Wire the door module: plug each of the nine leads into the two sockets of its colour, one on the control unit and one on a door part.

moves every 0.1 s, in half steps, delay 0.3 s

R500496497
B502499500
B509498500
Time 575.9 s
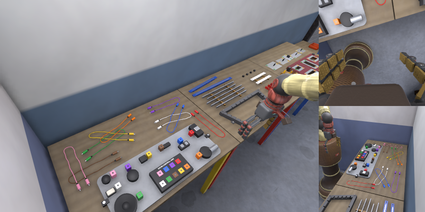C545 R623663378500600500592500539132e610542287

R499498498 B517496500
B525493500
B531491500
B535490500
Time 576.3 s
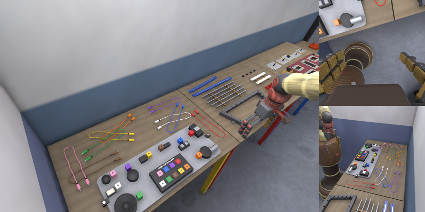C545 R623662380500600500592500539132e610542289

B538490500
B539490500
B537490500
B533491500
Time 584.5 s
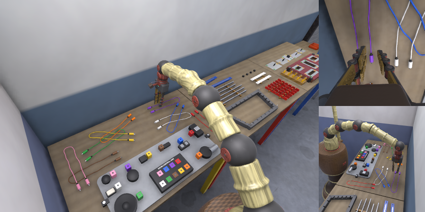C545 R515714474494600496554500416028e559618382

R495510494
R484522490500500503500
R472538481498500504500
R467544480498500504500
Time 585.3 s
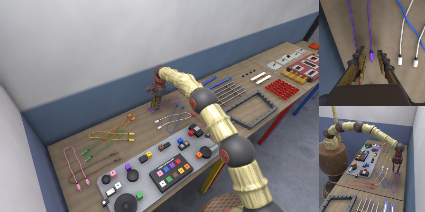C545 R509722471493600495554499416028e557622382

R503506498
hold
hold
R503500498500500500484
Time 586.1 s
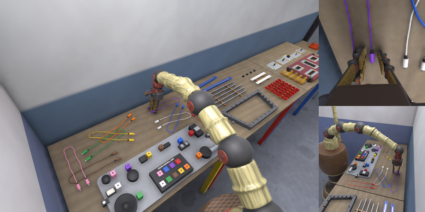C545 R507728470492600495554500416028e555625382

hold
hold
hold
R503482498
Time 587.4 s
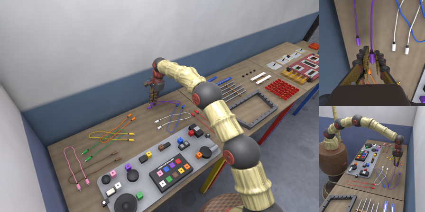C545 R505702465490599497561503421013e557607374

R460440400513450500500
R456458395514446499500
R452476390514442499500
R452488387516440498500
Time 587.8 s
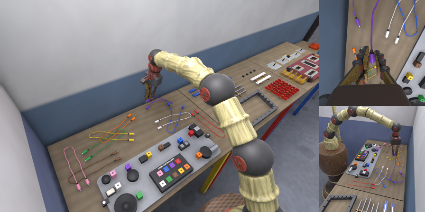C545 R498682449489599502581510442013e558587359

R452498387516440498500
R452508387518442496500
R455522391516444495500
R456538395516446495500
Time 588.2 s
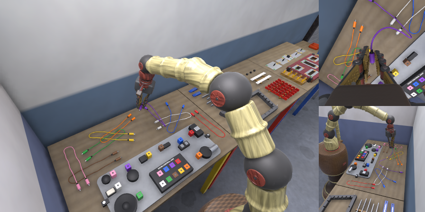C545 R487676426488599509597514482013e558574340

R459556405513450495500
R463574414513456495500
R470590429512464496500
R477600442508470497500
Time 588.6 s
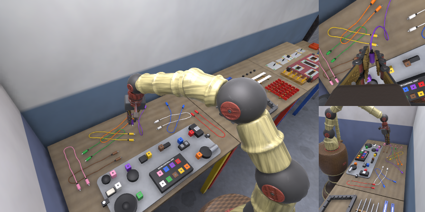C545 R477682402486597517596509526013e558568325

R485608458505478496500
R492608473504486499500
R496588485503494500500
R499558493501498502500
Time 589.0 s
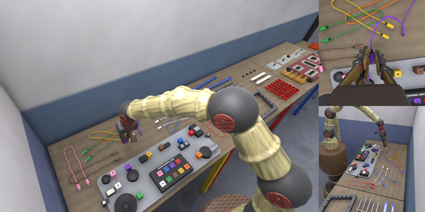C545 R470701386484596522585502553013e551572321

R503524498
R504504499
R503496500500500500500
hold
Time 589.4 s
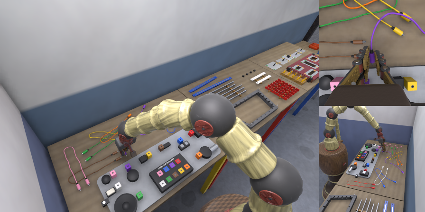C545 R468721382484596523581499559013e543580324

hold
hold
hold
R506500495
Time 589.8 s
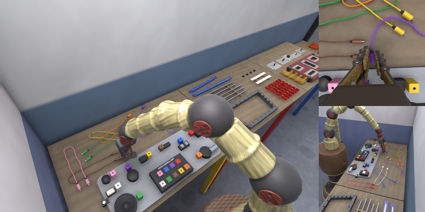C545 R468722382484596523581500559013e543581325

R507506492
R509512488
R512512486
R512508486
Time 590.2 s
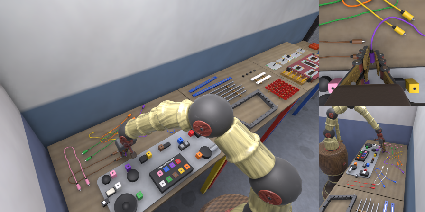C545 R468722381484596523581500559013e543581324

R512498486
R512492486
R511488489
R513488485
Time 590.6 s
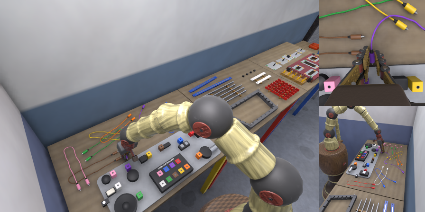C545 R470725379484596523581500559013e543581324

R512486486
R512488486
R512492486
R510494490
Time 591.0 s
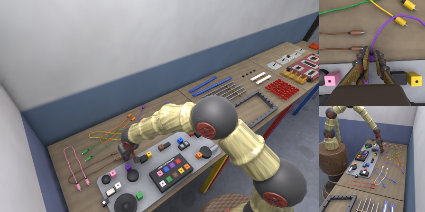C545 R472724376484596523581500559014e545579322

R507492492498500501493
R505476496
R501454502
R498420501499500498500
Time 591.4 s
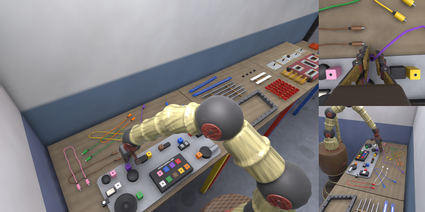C545 R474722374484596523581500559014e546578320

R499398493498500497500
R506406465493500495500
R513434439489500493500
R512474437488500491500
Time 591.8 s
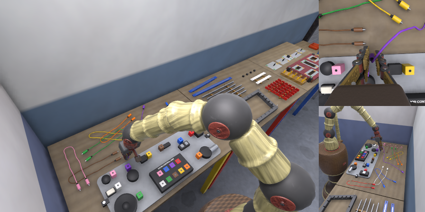C545 R474713374484596522581500559013e550573318

R509500450491500492500
R505510473
R504502492
R504496499498500501500
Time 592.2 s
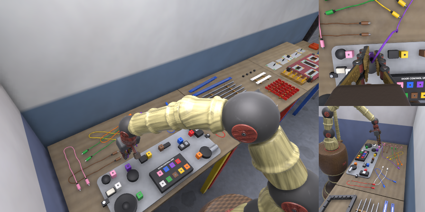C545 R475699364488598517581500559013e557567311

hold
hold
R500504500499500498500
R498514501493500495500
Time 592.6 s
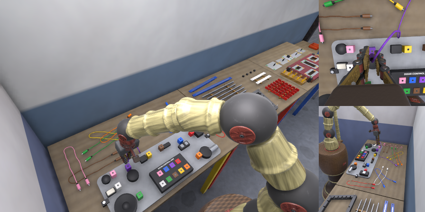C545 R476701361490598514581500559013e556567311

R500524503491500492500
R499530506490500490500
R500530503492500493500
R503528500
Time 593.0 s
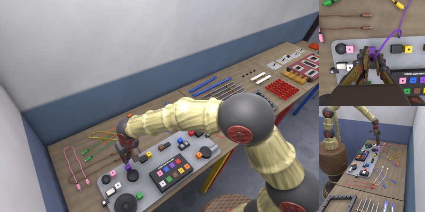C545 R475702361491599512581500559013e554568312

R505522496
R505518496
R502516499
R503514500
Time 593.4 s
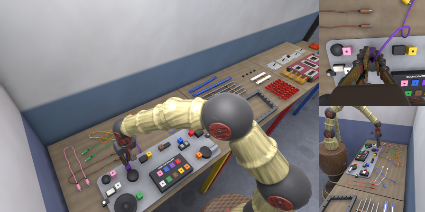C545 R475710362497600507581499559013e548573317

R503516500
R503520498
R503522498
R503520498
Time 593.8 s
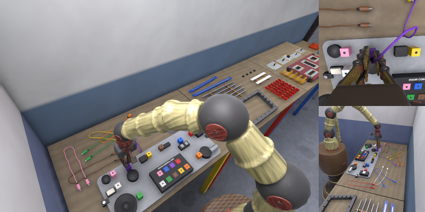C545 R475713362496600507581499559013e546574318

hold
hold
hold
R502508499
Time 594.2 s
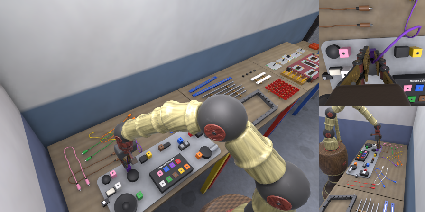C545 R475715362496600507581499559013e546575318

R501500502500500500510
R501498502501500502500
hold
hold
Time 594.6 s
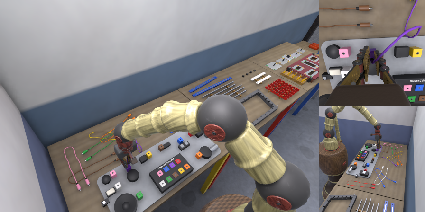C545 R475715362497600507581499559013e545575318

hold
hold
R505494496501500502500
R508490491507500505500
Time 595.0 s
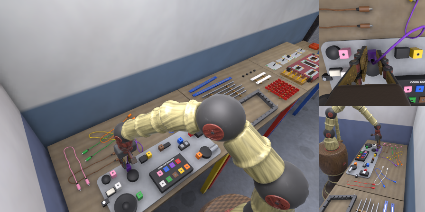C545 R475715362496600507581499559023e546575318

R513480485515500509500
R518452478521500514500
R518422478520498515505
R516400495512488506500
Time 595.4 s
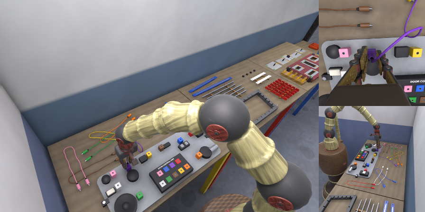C545 R476714361494599511581499559023e547574317

R512396521506474495500
R504422558505450486500
R503452584504428479500
R505474600504418476500
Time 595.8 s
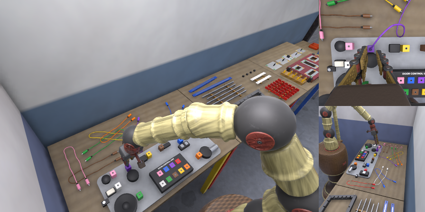C545 R479697359485596522577497564023e561565307

R506482602504412476500
R509488602506408478500
R509492605507406479500
R507496606505406481500
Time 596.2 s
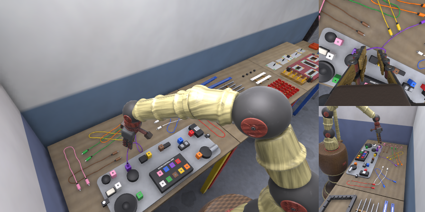C545 R479688380489598516524486596028e560565316

R507498606504406479500
R507506606502404480500
R507516606500404484500
R507534603499406486500
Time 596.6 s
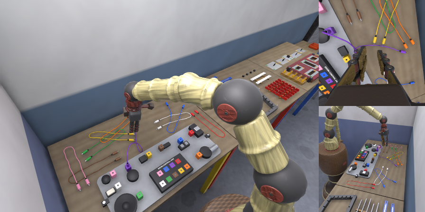C545 R480687403494599513454486587028e554572330

R506552599500410487500
R504574586501424489500
R505592568501440492500
R504584540502460496500
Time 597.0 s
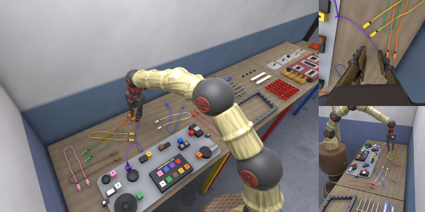C545 R481693424498600508410494544028e549581343

R504562518502478499500
R502530503
hold
hold
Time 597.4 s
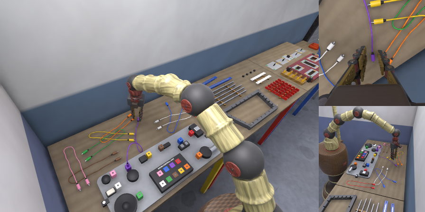C545 R481712437500600507400500506028e543597356

R502498499
hold
hold
R502502506
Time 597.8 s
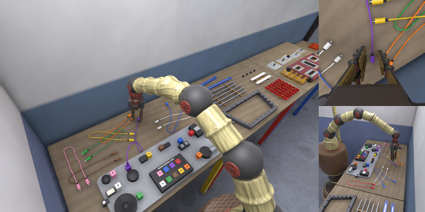C545 R481714437500600507400500504028e542599358

R503510513
R504524525500498500500
R503532536
R503536533
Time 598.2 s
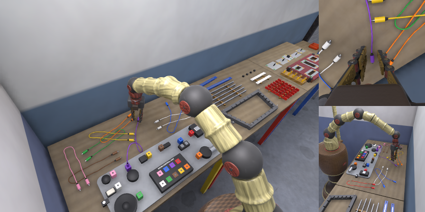C545 R481715438500600507400500504028e542600358

R503534526
R503528513501498502500
R504522505
R503514500
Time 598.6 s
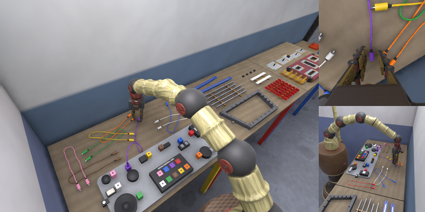C545 R481723445500600507400500504028e540608363

R503508498
R503502498
R503502498500500500484
hold
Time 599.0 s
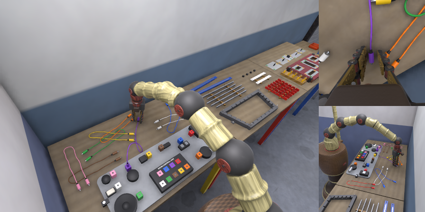C545 R481728446500600507400500503028e540612366

hold
hold
hold
hold
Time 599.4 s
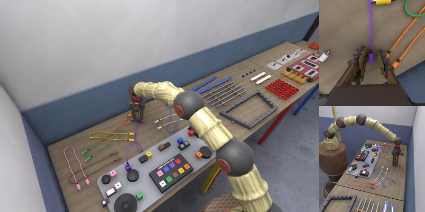C545 R481728446500600507400500503028e539612366

hold
hold
hold
hold
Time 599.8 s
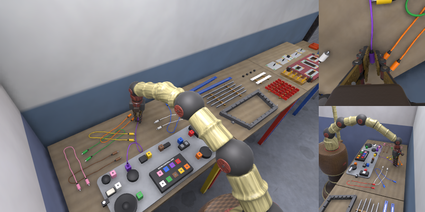C545 R481728447500600507400500503013e539613366

R503484498
R503464498501504502500
R506426495501510502500
R513396490501516502500
R523382484502532506500
R533384477502550509500
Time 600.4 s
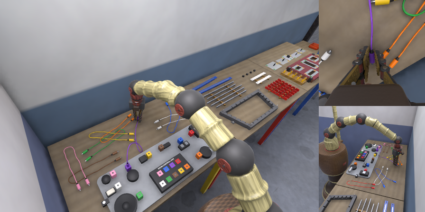C545 R481724446500600507400500505013e540611365

R542398472501568512500
R547416469500580513500
R553442466501588514500
R553462466500590516500
